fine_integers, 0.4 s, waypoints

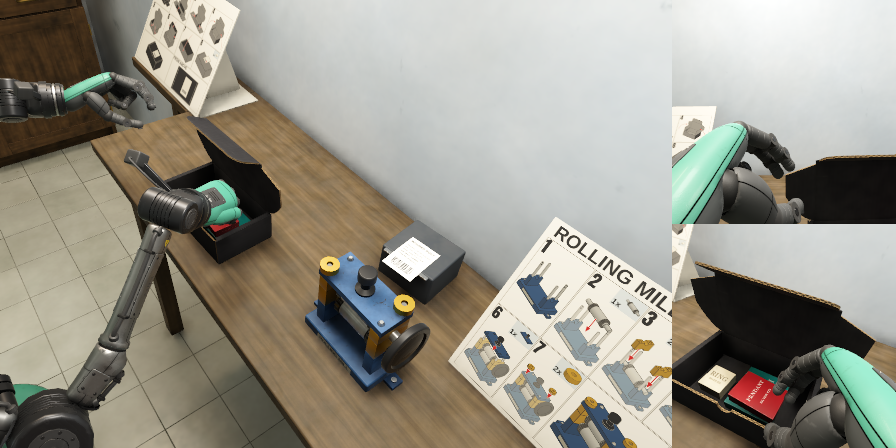R 606 -122 926, 3 48 -88, 98 14 10, 28, tips 15 25 124, 24 68 125, 6 67 125, -10 41 62, -22 40 57. L 600 104 1023, 61 -55 -57, -78 -30 -55, 28, tips 15 -25 124, 24 -68 125, 6 -69 125, -10 -41 66, -21 -39 59. Base. Camera 334 -767 1559, 49 53 -69, 78 -63 7
60570,-12173,92560,-17998,-21239,-5680,2811,1516,2462,12438,2399,6802,12492,569,6745,12481,-969,4128,6206,-2189,4020,5652,60030,10382,102286,-20738,18595,-14496,2838,1515,-2530,12418,2359,-6847,12544,611,-6889,12481,-1009,-4075,6627,-2114,-3947,5930,0,0,0

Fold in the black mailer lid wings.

65276,-21716,96784,-19969,-15441,-9234,2842,1525,2399,12400,2398,6832,12490,567,6745,12448,-967,4095,6478,-2148,3898,5946,68648,12203,97626,-26988,18216,-14550,2832,1521,-2571,12417,2363,-6763,12547,568,-6810,12491,-1012,-4074,6634,-2091,-3955,5917,-23,-19,5
